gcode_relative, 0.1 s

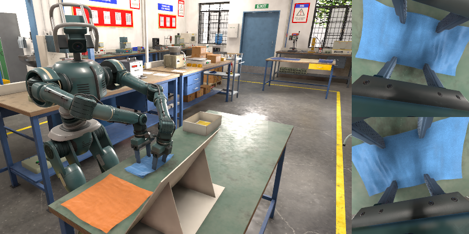R 418 25 15, 9 0 -100, -1 -100 0, 70. L 517 21 15, -20 0 -98, 1 100 0, 70. Base. Camera 1119 -814 621, -49 80 -33, 85 52 1

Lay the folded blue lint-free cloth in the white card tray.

G4 P0
